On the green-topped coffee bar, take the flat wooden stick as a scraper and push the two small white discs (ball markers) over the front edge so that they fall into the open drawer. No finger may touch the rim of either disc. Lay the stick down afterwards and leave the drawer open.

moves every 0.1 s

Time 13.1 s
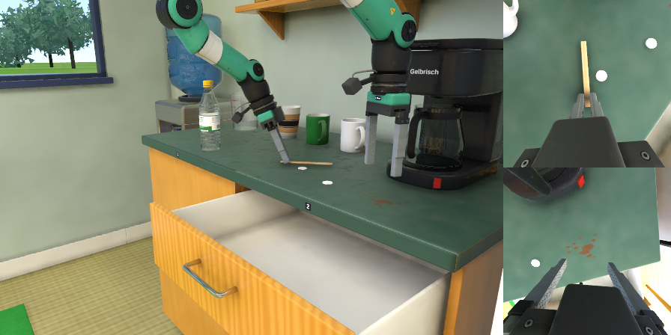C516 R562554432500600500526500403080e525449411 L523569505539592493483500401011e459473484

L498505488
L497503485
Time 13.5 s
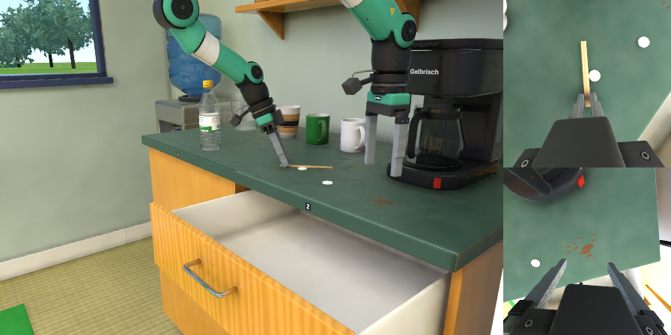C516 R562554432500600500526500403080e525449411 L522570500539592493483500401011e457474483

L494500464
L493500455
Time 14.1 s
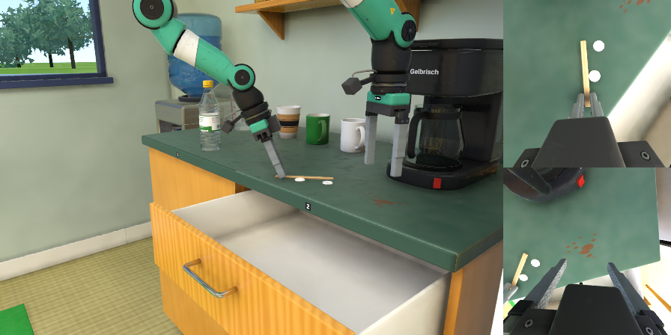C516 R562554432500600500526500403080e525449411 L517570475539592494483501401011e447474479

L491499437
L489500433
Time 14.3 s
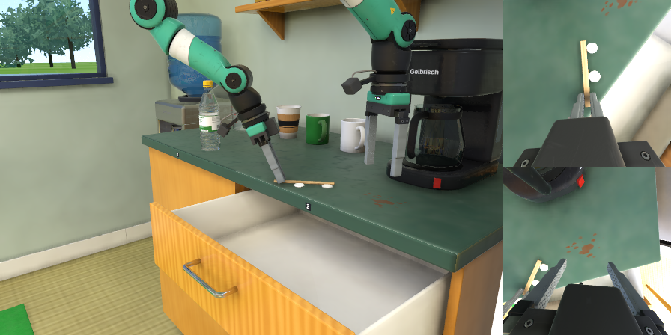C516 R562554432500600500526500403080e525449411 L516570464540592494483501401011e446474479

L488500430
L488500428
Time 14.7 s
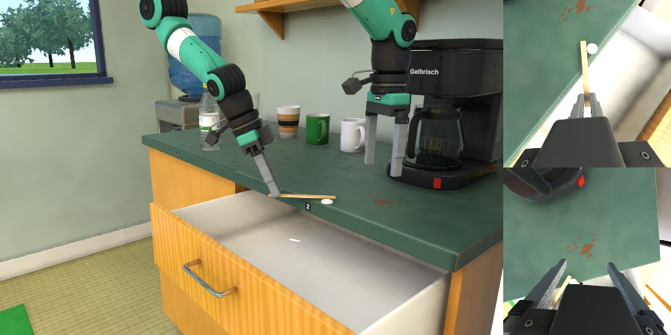C516 R562554432500600500526500403080e525449411 L511570440540591494483501401011e451474477

L492500451
L495500474
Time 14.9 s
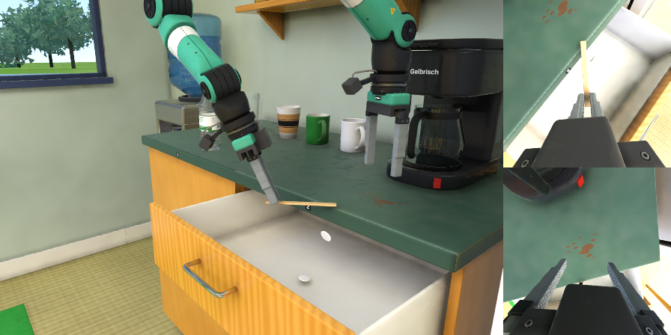C516 R562554432500600500526500403080e525449411 L510570432540591493483500401011e455474472

hold
hold
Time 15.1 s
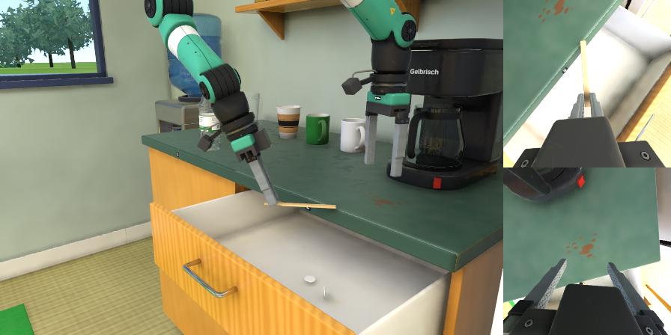C516 R562554432500600500526500403080e525449411 L509570431540592493483500401011e456474471

hold
hold
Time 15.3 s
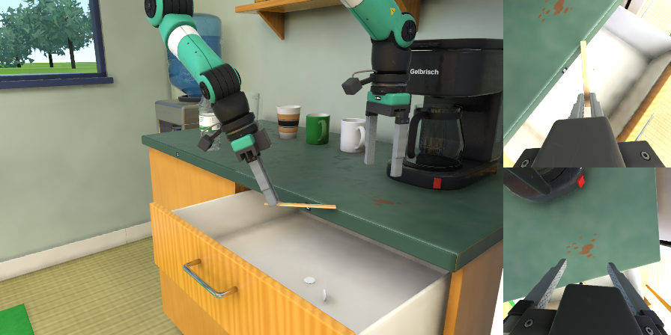C516 R562554432500600500526500403080e525449411 L510570431539592493483500401011e456474471

hold
hold
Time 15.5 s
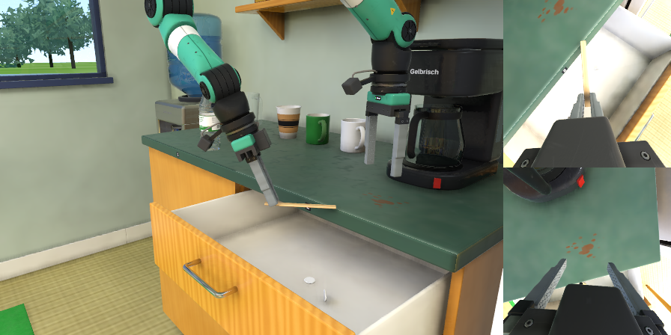C516 R562554432500600500526500403080e525449411 L510570431539592493483500401011e456474471

hold
L501496505
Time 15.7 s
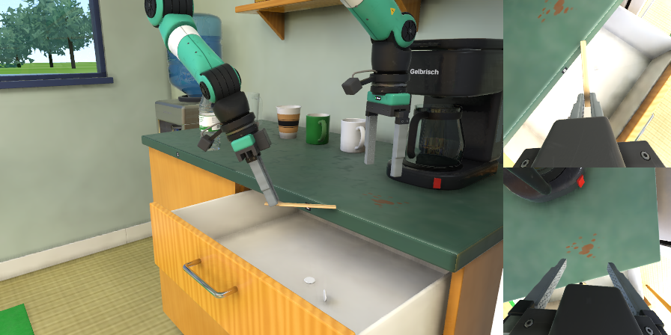C516 R562554432500600500526500403080e525449411 L510570431539592493483500401011e456474471

L502492512
L504492526
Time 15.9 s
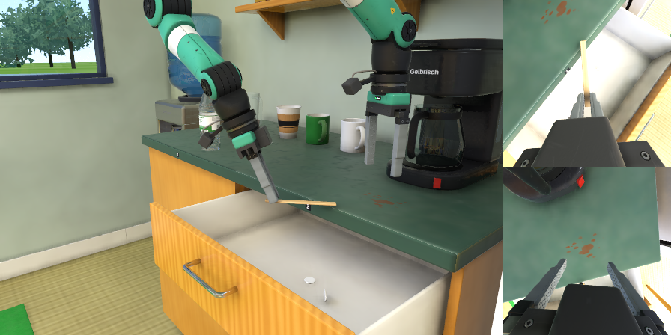C516 R562554432500600500526500403080e525449411 L510569433539592493483500402011e455474473

L506494538
L508497548
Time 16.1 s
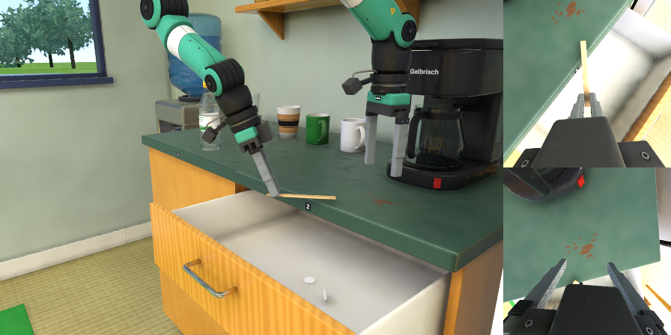C516 R562554432500600500526500403080e525449411 L511568440539592493483499402011e452474476

L508499551
L509500552
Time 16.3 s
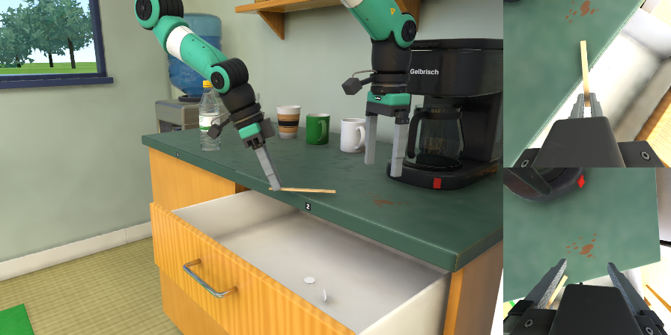C516 R562554432500600500526500403080e525449411 L513568448539592492482499402011e449474479

L508500552
L509500553
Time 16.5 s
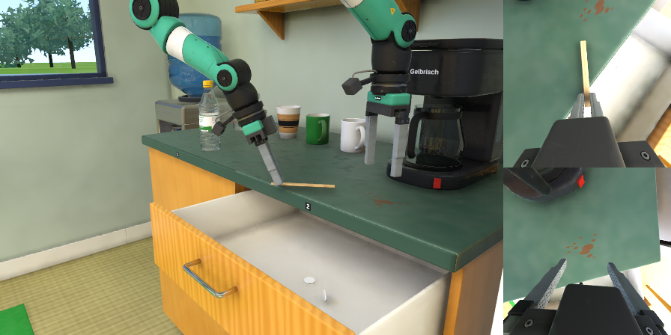C516 R562554432500600500526500403080e525449411 L514568457539592492482499402011e446474481

L508500552
L508501547
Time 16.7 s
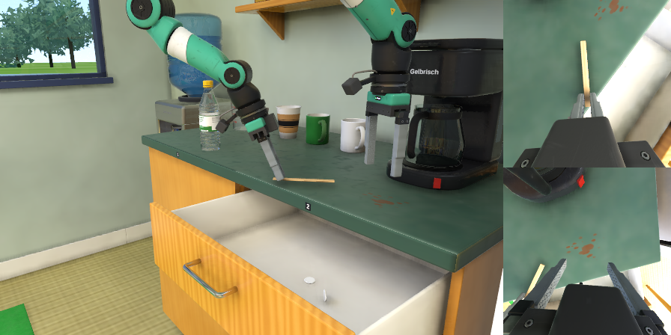C516 R562554432500600500526500403080e525449411 L515568464539592492482499402011e444474480

L506503539
L505506528
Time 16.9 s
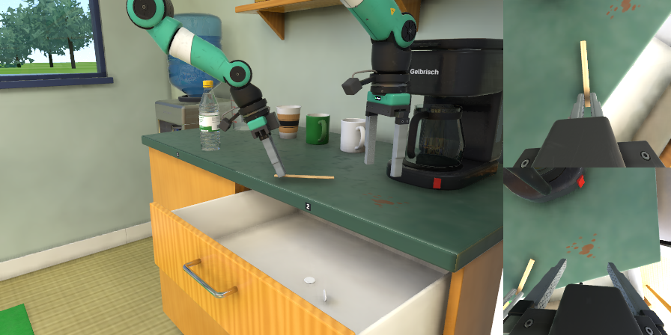C516 R562554432500600500526500403080e525449411 L517568472539592492483499402011e444474479

L503507519
L502507510
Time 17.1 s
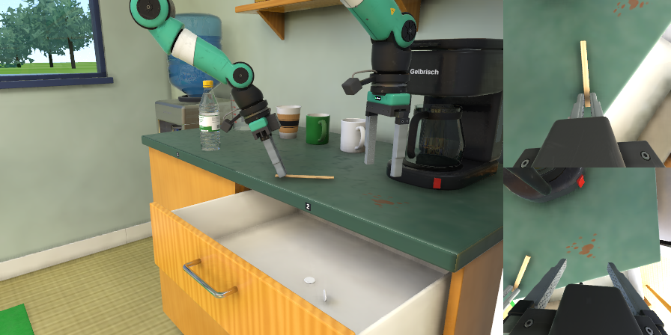C516 R562554432500600500526500403080e525449411 L517569475539592492483499402011e445474479

L501505505501500500524
hold
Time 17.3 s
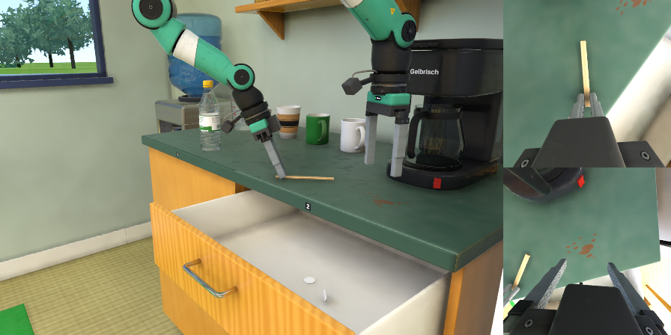C516 R562554432500600500526500403080e525449411 L518570476539592493483500402011e446474479

hold
L500501500
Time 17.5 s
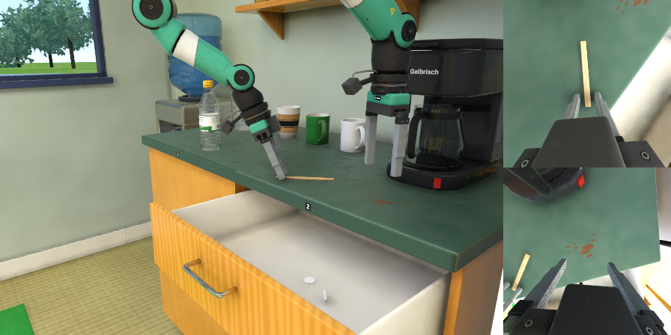C516 R562554432500600500526500403080e525449411 L518570476540592493483500402034e447474479

hold
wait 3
L500494500500500500523
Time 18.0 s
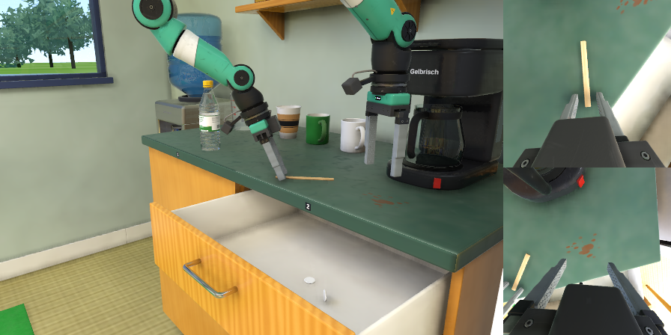C516 R562554432500600500526500403080e525449411 L518570476540592493483500402035e447474479

L499485500500500500540
L495473501500500500540
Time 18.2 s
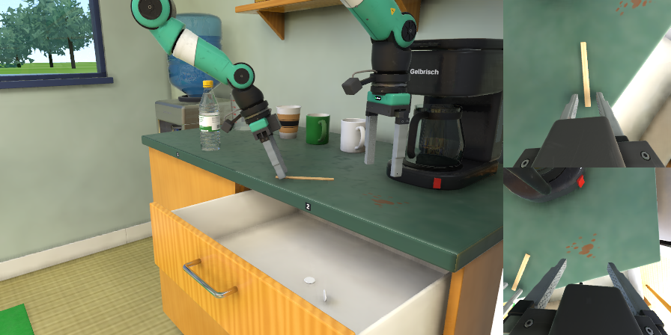C516 R562554432500600500526500403080e525449411 L518569476540592493483500402037e445474479

L490464501500500500540
L484460502500500500528
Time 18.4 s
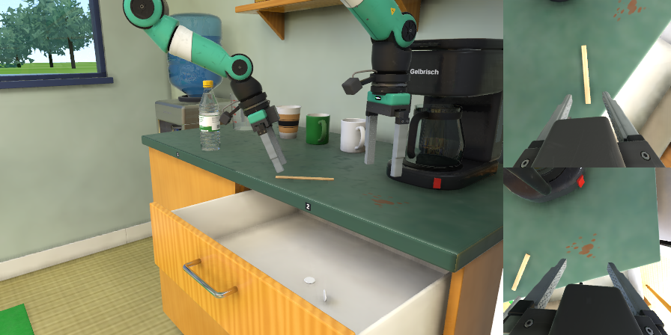C516 R562554432500600500526500403080e525449411 L516563476539592493483500402066e440474478

L481461503
L482469503500500499500
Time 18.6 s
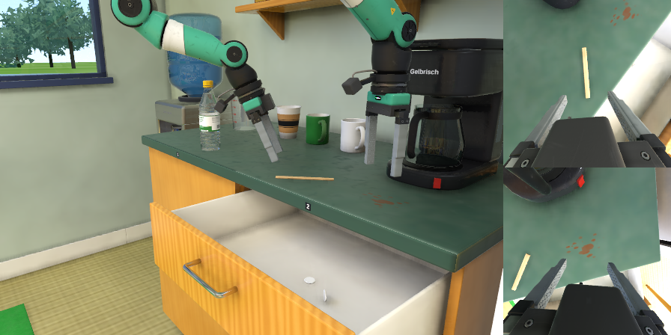C516 R562554432500600500526500403080e525449411 L513556477539592493483500402080e434473478

L487479502
L492489501500500498500
